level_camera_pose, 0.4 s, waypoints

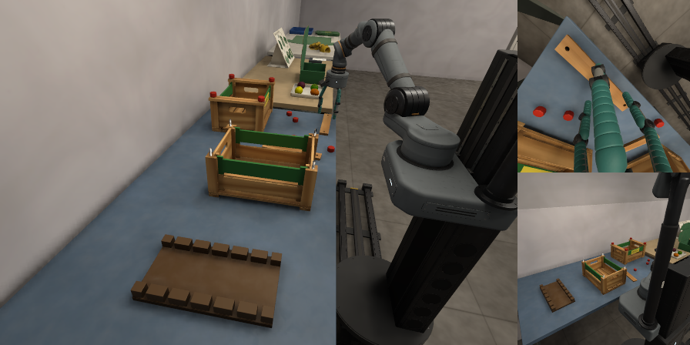R 371 513 1298, -1 100 2, 96 1 -27, 84. Base. Camera 1361, 2 56 83, 100 -3 0
R593628575499600502596501473084 B500500500

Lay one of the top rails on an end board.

R593642574500600501596501471084
